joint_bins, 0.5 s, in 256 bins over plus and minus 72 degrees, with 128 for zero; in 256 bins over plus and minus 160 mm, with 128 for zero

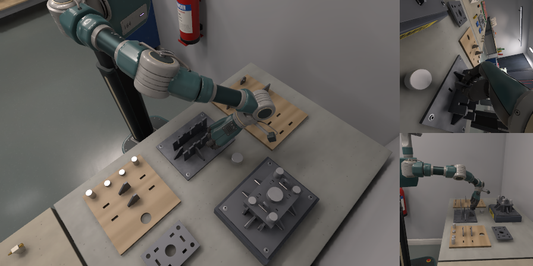R joints 87 10 -121 51 -79 111 -46, 540 -141 924, -45 5 -89, -25 -97 7, 1, tips 15 38 124, 24 54 125, 6 54 125, -10 43 56, -22 42 51. Torso joints 767. Base. Camera 730 -512 1641, -30 44 -84, 85 53 -2

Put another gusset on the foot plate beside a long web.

125 126 127 128 127 125 129 0 128 128 128 128 128 128 128 128 128 128 128 128 128 128 128 128 128 128 128
